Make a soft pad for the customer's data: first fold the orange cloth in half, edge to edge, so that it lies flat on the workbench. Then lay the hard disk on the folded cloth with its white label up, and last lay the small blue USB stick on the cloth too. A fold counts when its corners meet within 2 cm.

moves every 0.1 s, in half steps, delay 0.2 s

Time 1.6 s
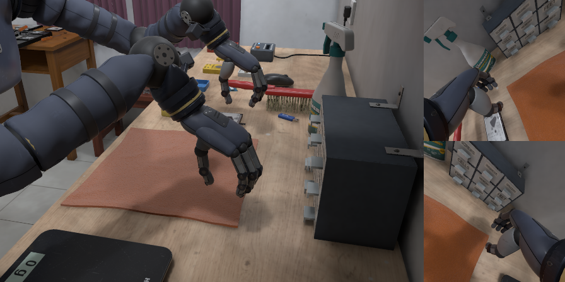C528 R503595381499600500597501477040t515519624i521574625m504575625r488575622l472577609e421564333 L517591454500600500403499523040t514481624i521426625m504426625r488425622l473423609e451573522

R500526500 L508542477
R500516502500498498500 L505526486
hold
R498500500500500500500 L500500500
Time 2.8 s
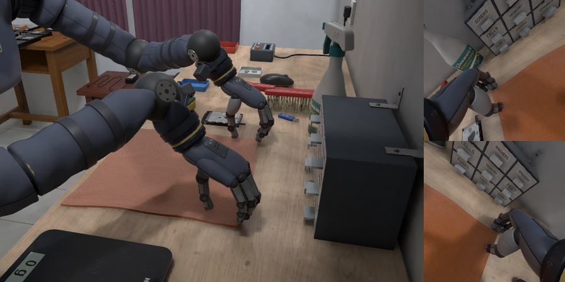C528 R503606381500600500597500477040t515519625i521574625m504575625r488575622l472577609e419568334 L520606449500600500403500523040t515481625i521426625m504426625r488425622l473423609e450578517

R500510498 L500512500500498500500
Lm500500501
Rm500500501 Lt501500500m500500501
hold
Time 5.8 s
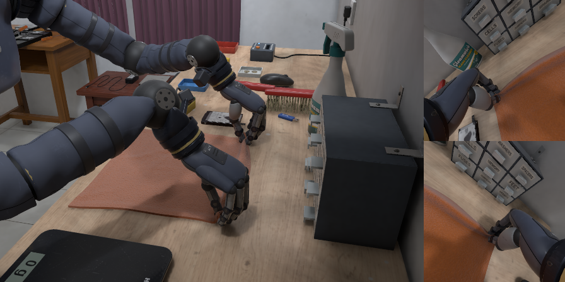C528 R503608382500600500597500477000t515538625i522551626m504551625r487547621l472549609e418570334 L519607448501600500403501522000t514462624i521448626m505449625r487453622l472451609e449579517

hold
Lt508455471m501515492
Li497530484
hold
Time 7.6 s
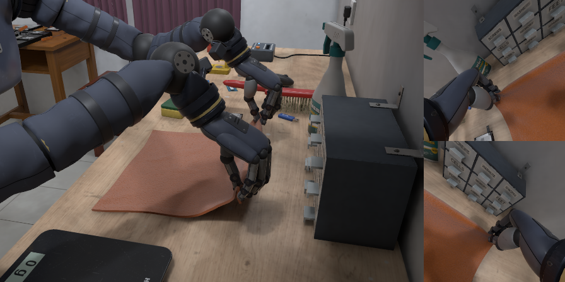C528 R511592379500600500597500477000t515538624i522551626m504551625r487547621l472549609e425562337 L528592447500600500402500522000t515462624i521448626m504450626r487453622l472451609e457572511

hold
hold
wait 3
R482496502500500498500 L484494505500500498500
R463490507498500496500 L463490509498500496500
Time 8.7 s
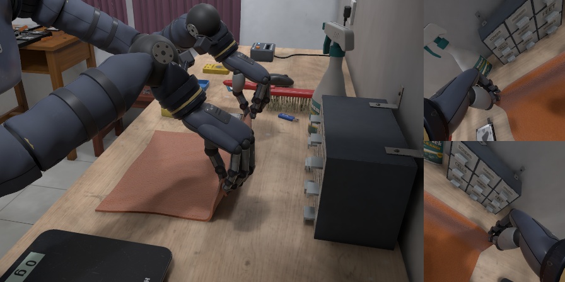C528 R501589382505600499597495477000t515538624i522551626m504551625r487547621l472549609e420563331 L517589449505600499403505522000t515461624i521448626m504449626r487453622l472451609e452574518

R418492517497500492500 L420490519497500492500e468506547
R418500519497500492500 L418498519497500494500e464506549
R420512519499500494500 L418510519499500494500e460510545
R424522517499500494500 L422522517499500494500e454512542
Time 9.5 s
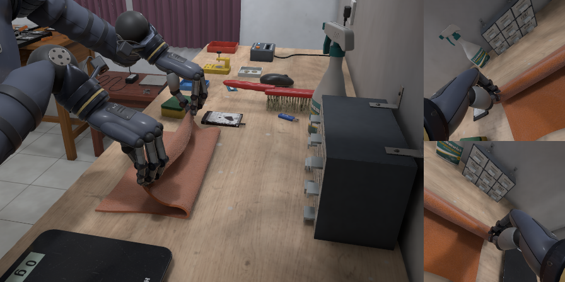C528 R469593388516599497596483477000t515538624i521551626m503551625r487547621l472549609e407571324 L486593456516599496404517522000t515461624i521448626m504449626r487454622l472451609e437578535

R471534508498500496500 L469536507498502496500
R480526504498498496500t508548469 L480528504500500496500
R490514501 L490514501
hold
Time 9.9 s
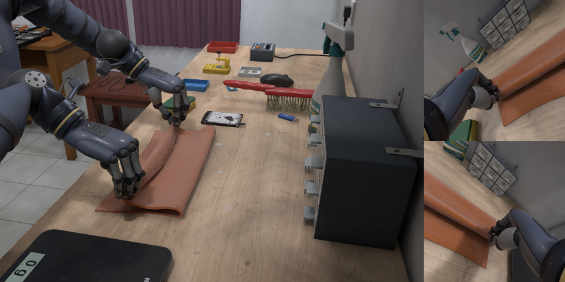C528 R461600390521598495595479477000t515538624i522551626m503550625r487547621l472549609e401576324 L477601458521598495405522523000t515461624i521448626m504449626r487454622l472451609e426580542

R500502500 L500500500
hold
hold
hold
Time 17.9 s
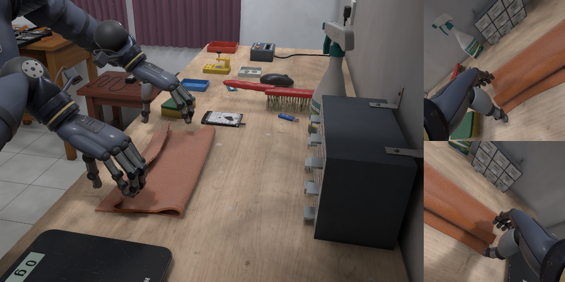C528 R455597391506600500597495477070t515503625i521590625m504588626r488585622l472587610e404574324 L471597459506600498403506523096t515512623i521396625m504398626r487400623l471399604e431579540

R503442488i500499500e532434479 L523462518502530504500
R504442472e513422463 L538474525500542502500
R502444458e492414453 L548482530500548500500
R501450446e469418443 L551490533498552500500
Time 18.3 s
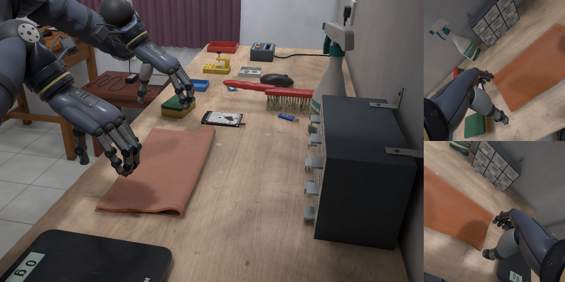C528 R454584390501600501597499477070t515504625i521589625m504589626r488589621l472591608e410561320 L473587462500600500408500539096t515510624i521395624m504396625r487396622l472397603e433571545

R497456440e454432448 L553496533498556498500
R497460438 L555498533498558498500
R497460438 L555500533498558500500
R499464444 L553500535498560500500
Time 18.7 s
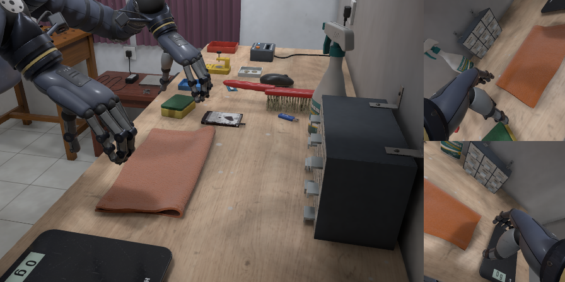C528 R453573378501600500597500477070t515504625i521589625m504589626r488589621l472591608e401547309 L484585469500600500431500572096t515510624i521395624m504396625r487396622l472397603e430561553

R498470452 L553502533500562498500
R499478462 L551508533500560498500
R500484472 L550514530500558500500
R499490484 L546526528500556498500
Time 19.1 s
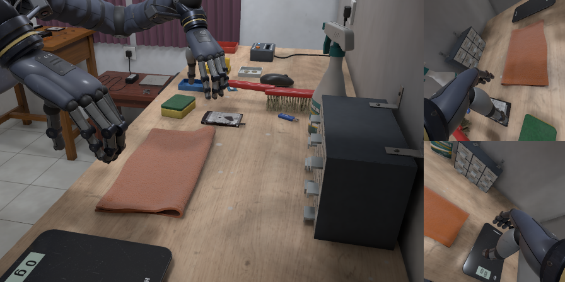C528 R453567367501600501597500477070t515504625i521589625m504589626r488589621l472591608e393543304 L494585476500600499464501593096t515510624i521395624m504396625r487396622l472397603e433561551

L540538524500552498500
R500500500 L526544518500546500500
L517542512500538498500
L510536505502524498500
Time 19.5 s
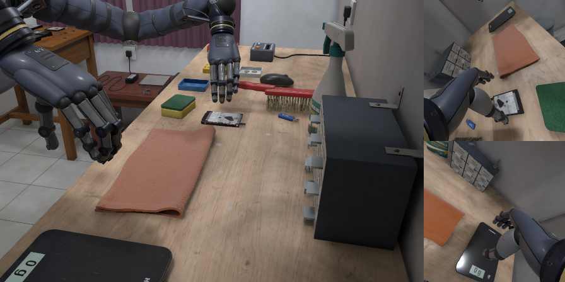C528 R453564363501600501597500477070t515504625i521589625m504589626r488589621l472591608e389542302 L504590482500600498506502600096t515510624i521395624m504396625r487396622l472397603e442564542

L504526502
L502514502502502500500
hold
hold
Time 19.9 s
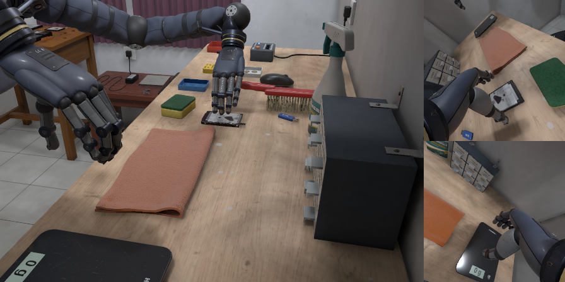C528 R453564363501600501597500477070t515504625i521589625m504589626r488589621l472591608e389542302 L507598483500600499525501597096t515510624i521395624m504396625r487396622l472397603e446565537

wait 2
Li501500500r500507501l500501501
Lt500501500i502499500m501499500r501537495l502520506
Lt500502500m502498500r502557473l505551497
Lr503550449l507560470
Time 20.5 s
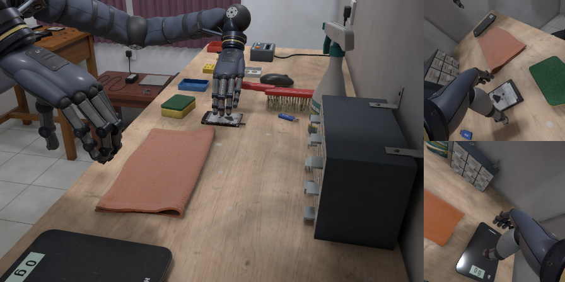C528 R453564363500600501597500477070t515504625i521589625m504589626r488589621l472591608e389542302 L507599484500600499525501597096t515510624i521395625m504396625r487397622l472398603e446565537

Li501500500r504524456l505537452
Lr501504476l503511465
Lr500500494l500499485
Lr500500495l500499495
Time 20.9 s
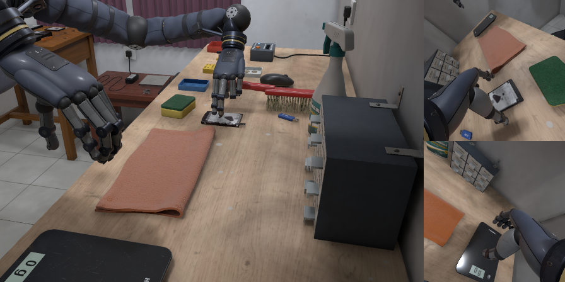C528 R453564363500600501597500477070t515504625i521589625m504589626r488589621l472591608e389542302 L507599484500600499525501597096t515512623i524394624m506394625r490460572l479463568e446565537

Lr500500498l501500498
Lr500500498l500500499
L500502500t500492502i500504501m500503500
L500520496t500489502i500505501m500505500
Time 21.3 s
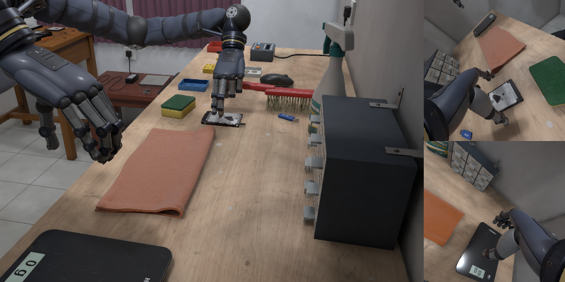C528 R453564363500600501597500477070t515504625i521589625m504589626r488589621l472591608e389542302 L507599484500600499525501597096t515512623i524395624m506394625r490460567l479461560e446565537

L499540494i500504500m500505500
L499542494t500495500i500500499m500505500
L500532498t500497500m500505500
L500520500t500496500i500496498m500505500
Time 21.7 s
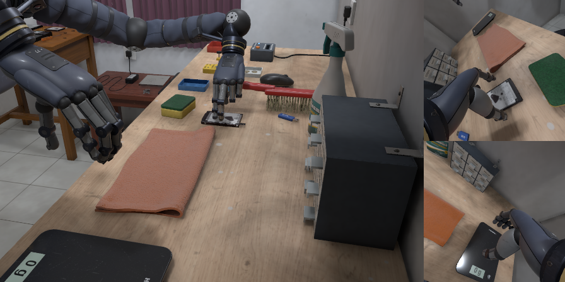C528 R453564363501600501597500477070t515504625i521589625m504589626r488589621l472591608e389542302 L507603483500600499525501597086t515502625i523403627m506399625r490460567l478461560e446567536

L500512500t500496500m500505500
Lt500496500m500505500
Lt500496500i501491498m500505500
Lt500501500m500505500
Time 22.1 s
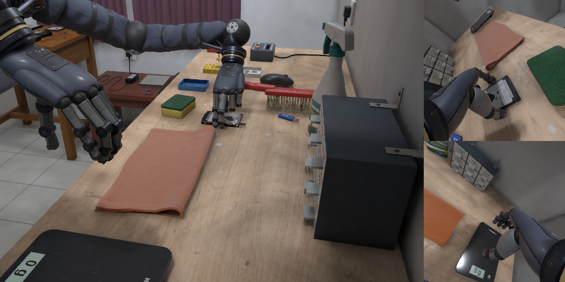C528 R453564363501600501597500477070t515504625i521589625m504589626r488589621l472591608e389542302 L507608483500600499525501597079t515498625i523405627m506404625r490460567l478461560e445569535

L500504502500500500500m500505500
Lm500505500
L500504502m500505500
Lm500505500
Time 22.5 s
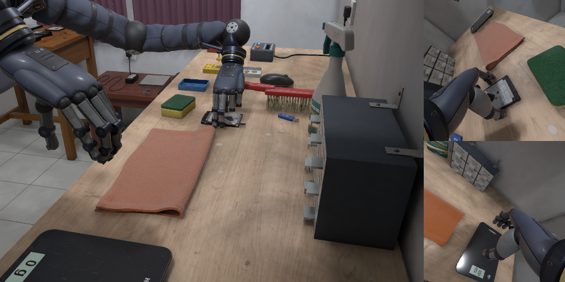C528 R453564363501600501597500477070t515504625i521589625m504589626r488589621l472591608e389542302 L507608482500600499525501597079t515498624i524399626m506409625r490460567l478461560e445569535

Lm500505500
Lt500497500i500499500m500502500
Lt501485500i499505501m500506499r500500497l501499498
Lt501473499i499511503m500512499
Lt501469498i499513503m500514498r500500497l501500497
Lt501470497m500517498r500500497l500500497
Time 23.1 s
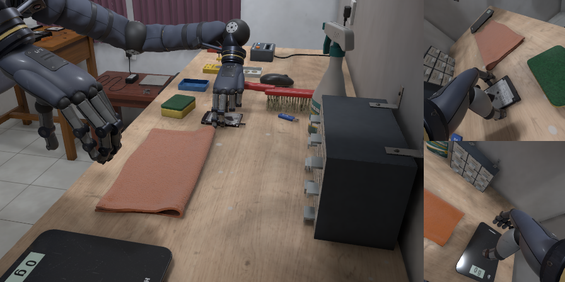C528 R453564363501600501597500477070t515504625i521589625m504589626r488589621l472591608e389542302 L507608483500600499525501597076t515497624i524399626m506413625r490460566l479461559e445569535

Lm500520496
Li500503500m500521496r500500497l500500498
Lr499500497l501499498
hold
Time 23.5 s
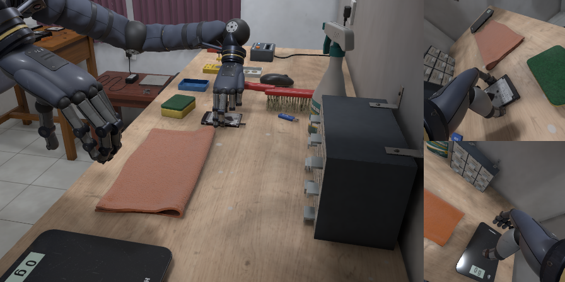C528 R453564363501600501597500477070t515504625i521589625m504589626r488589621l472591608e389542302 L507608483500600499525501597067t516493625i523409628m506411625r491460562l479461556e445569535

L500504500r500499497l500499498
L500498500
L498480498500498500500
L495456492500494500500t499473496r499499499l500499498
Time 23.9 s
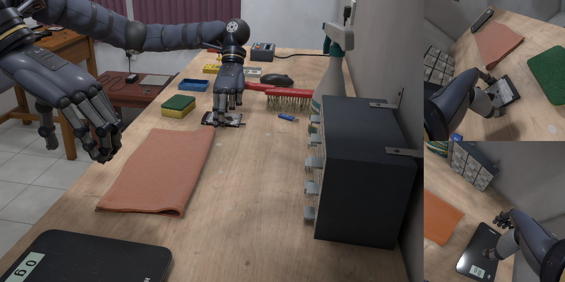C528 R453564363501600501597500477070t515504625i521589625m504589626r488589621l472591608e389542302 L507608483500600499525501597067t516493625i523409628m506412625r490459558l479459553e445569535

L484438473500480500500
L472432451500468500500
L458452432500458500500i501501500r500499499
L451476415500452500500
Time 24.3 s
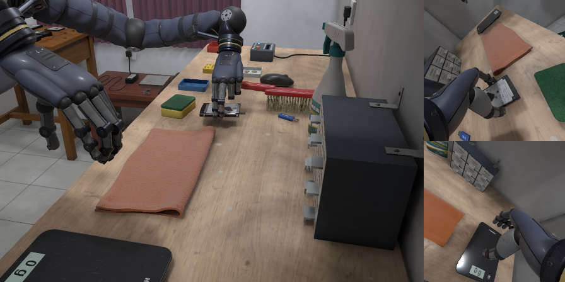C528 R453564363500600501597500477070t515504625i521589625m504589626r488589621l472591608e389542302 L504596477500600499511501599067t515493625i523410628m506412625r490458557l478458551e444567538

L446492407498448500500
L444496405498444500500
L444498405500442500500
L444498405500440502500
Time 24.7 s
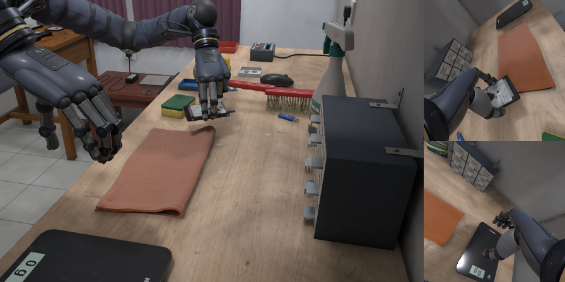C528 R453564363500600501597500477070t515504625i521589625m504589626r488589621l472591608e389542302 L493593457501600500472500596067t515493625i523410628m506412625r490458556l478458551e441570539

L444498403498438502500
L446500405498438500500
L446500405500440500500
L448504407500442500500
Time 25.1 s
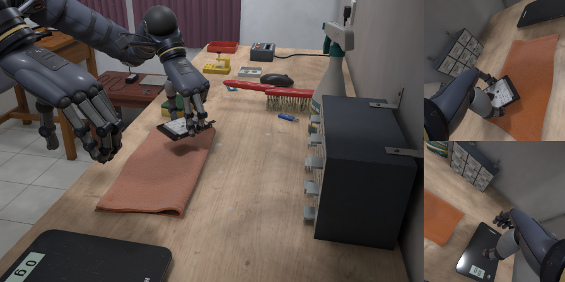C528 R453564363500600500597500477070t515504625i521589625m504589626r488589621l472591608e389542302 L482593439500600500437500578067t515493625i523410628m506412625r490458556l478458551e443577530

L455518420500444500500
L463534437500448500500
L476542458500454500500
L486542477502460500500
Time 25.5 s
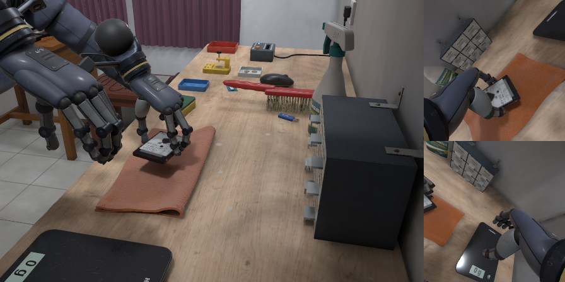C528 R453564363500600501597500477070t515504625i521589625m504589626r488589621l472591608e389542302 L472596420500600499410500544067t515493625i524410628m506412625r490458556l478458551e447587505

L493536489502472500500
L496526496500486500500
L498514500
Lt502471496i499506500m500519497r500499500
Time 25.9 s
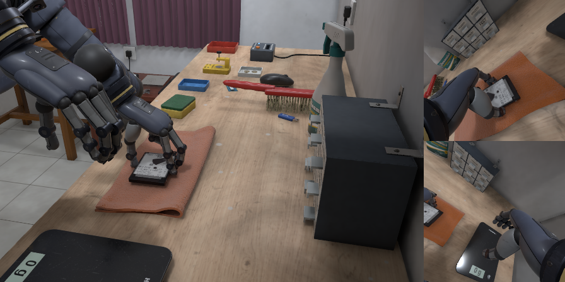C528 R453564363500600501597500477070t515504625i521589625m504589626r488589621l472591608e389542302 L469605415500600500402500520067t515493625i523410628m506412625r490458556l478458551e443592493

L500500500
hold
Li500506500
Lt501479498i500503499m500513498r500501501l500501501
L500496500t500495501i501496499m500502500r500502504l501501503
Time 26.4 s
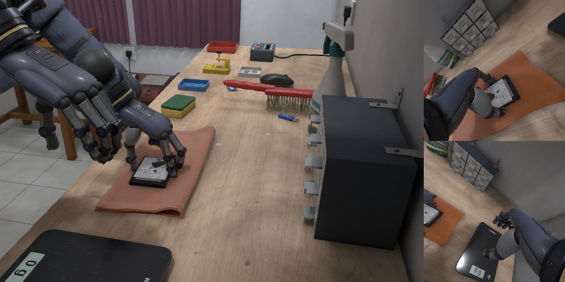C528 R453564363500600501597500477070t515504625i521589625m504589626r488589621l472591608e389542302 L469606415500600500402500519067t515493625i523410628m506412625r490457556l478458551e442593493

L500484500t500507500i501495497m500494500r500501506l501502507
L502470502t499510500m500493500r500501505l500501505
L509454509t499510499i500497498m500494500r500500502
L519440518500502500500t500505500m500498500r500500502l500500502
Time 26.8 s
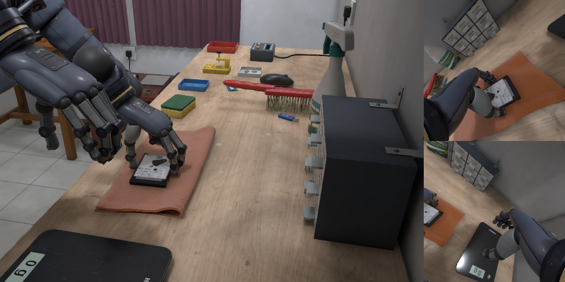C528 R453564363500600501597500477070t515504625i521589625m504589626r488589621l472591608e389542302 L469603415500600500402500519074t515496625i524406626m506408625r490459561l479460556e442593492

L541444538500506500500t500501500r500500502
L561458558502510500500t500499500r500500502
L572476571500512500500r500500502l501500501e517472578
L578492577500514500500
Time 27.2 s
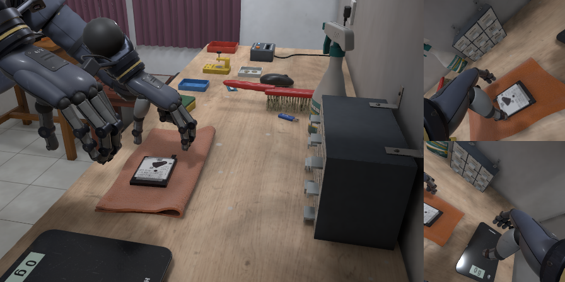C528 R453564363501600501597500477070t515504625i521589625m504589626r488589621l472591608e389542302 L475592421500600500403500522084t515503625i524404625m506404625r490459564l478461558e447589493

L578498577500516500500r500501501
L578500575500516500500
L578500575500516500500
L578500577500518498500
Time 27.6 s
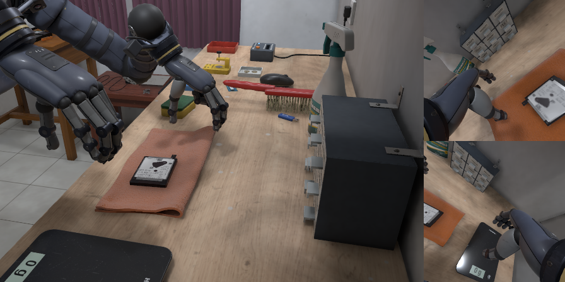C528 R453564363501600501597500477070t515504625i521589625m504589626r488589621l472591608e389542302 L492590438500600500406499533083t515502625i524404625m506404625r490459566l479461559e449583510

L578500577500518498500
L578500577500518500500
L578500575500516500500
L578500573500516498500
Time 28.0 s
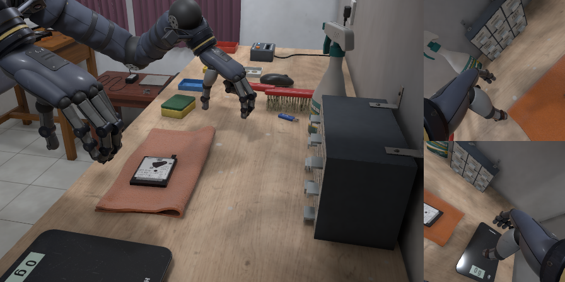C528 R453564363501600501597500477070t515504625i521589625m504589626r488589621l472591608e389542302 L509590455500600501411499546083t515502625i524404625m506404625r490460566l479461559e447577524

L582500569500516498500
L587500566500516500500
L591504556500516500500
L594508546500514498500
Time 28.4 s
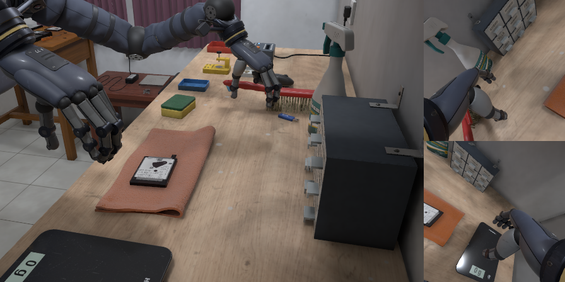C528 R453564363501600501597500477070t515504625i521589625m504589626r488589621l472591608e389542302 L527590471500600501418499557083t515502625i524404625m506404625r490460566l479461559e448571529

L585518536500512498500
L572528526500508498500
L551534517500504498500
L531534511502502498500
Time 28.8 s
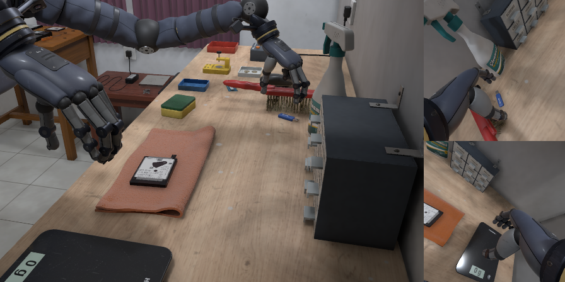C528 R453564363501600500597500477070t515504625i521589625m504589626r488589621l472591608e389542302 L546593480499600500424500565083t515502625i524404625m506404625r490460566l479461559e456565523

L514524505
hold
hold
hold
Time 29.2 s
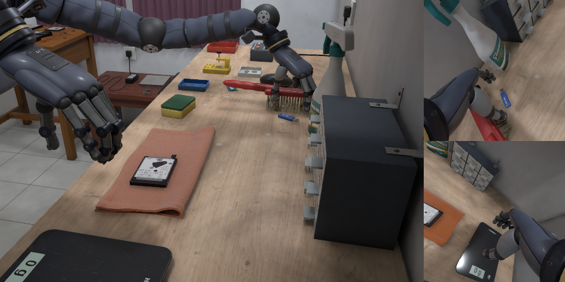C528 R453564363501600501597500477070t515504625i521589625m504589626r488589621l472591608e389542302 L552598483500600500425500566083t515502625i524404625m506404625r490460566l479461559e459563517

L498524498500498500500t500497500i500505500m500503500
L498546498t500496500m500505500
L498546500t500496500
L498532500t500494501i500504501m500503500
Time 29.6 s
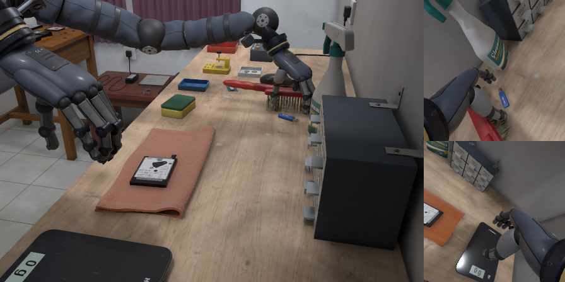C528 R453564363501600501597500477070t515504625i521589625m504589626r488589621l472591608e389542302 L552603482500600500424500565077t515500625i524408625m506407625r490460566l479461559e459565517

L498518500t500499500i500501500m500501500
L500510500
hold
Li500499500
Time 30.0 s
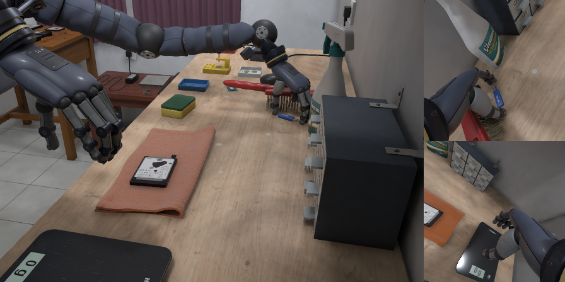C528 R453564363501600501597500477070t515504625i521589625m504589626r488589621l472591608e389542302 L551608482500600500424500565071t515496625i524410625m506409625r490460566l479461559e458567516

hold
Lm500499500
Lt500497500i500505500m500504500
Lt500496500i500506500m500505500
L500504502500500502500t500496500i500506500
Lt500496500i500506500m500505500
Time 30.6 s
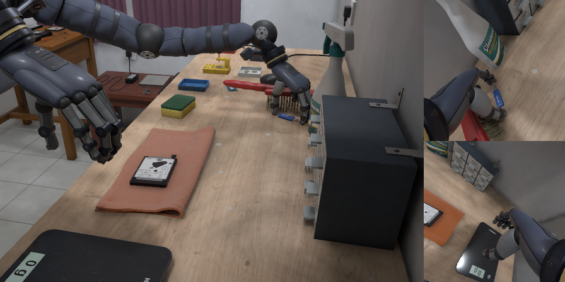C528 R453564363501600501597500477070t515504625i521589625m504589626r488589621l472591608e389542302 L552608482501600500424500565070t515496625i524412625m506411625r490460566l479461559e458567516

Lt500496500i500506500m500505500
L498504500t500496500i500505500m500505500
Lt500496500i500505500m500505500
Lt500496500i500505500m500505500
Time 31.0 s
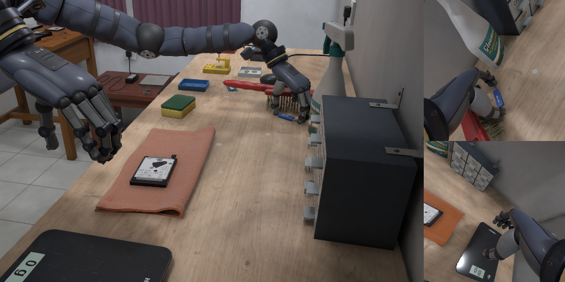C528 R453564363501600501597500477070t515504625i521589625m504589626r488589621l472591608e389542302 L552608482500600500424500565060t515493625i524419625m506416625r490460566l479461559e458567516

Lt500495500i500505500m500505500
Lt500501500i500505500m500501500
Lt500495500i500502500m500501500
Lt501489499i499504499m500504499r500500497l500500498
Lt501483499i499506499m500506499
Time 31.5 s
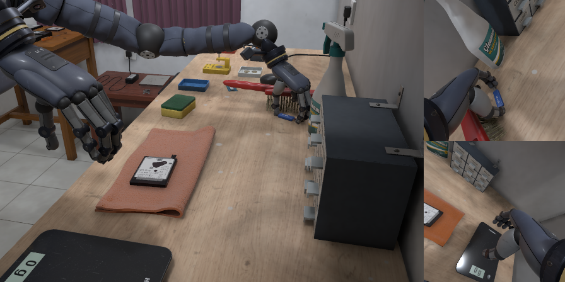C528 R453564363501600501597500477070t515504625i521589625m504589626r488589621l472591608e389542302 L552608482500600500424500565055t515492624i524423625m506421625r490460566l479461559e458567516

Lt501485499r500500497l500500497
Lt500484498i499506499m500510498r500500497
Li500504500m500512498r500500497l501499498
Lr500500497l501499498
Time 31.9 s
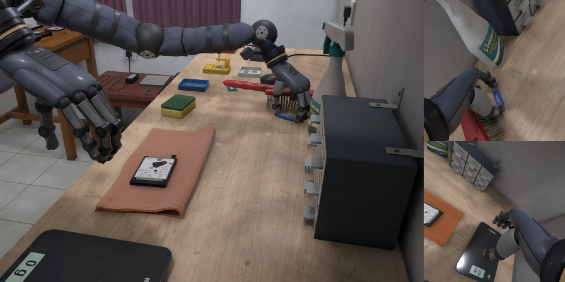C528 R453564363501600501597500477070t515504625i521589625m504589626r488589621l472591608e389542302 L551608482500600500424500565048t516487624i523427624m506420625r490460562l479461556e458567516

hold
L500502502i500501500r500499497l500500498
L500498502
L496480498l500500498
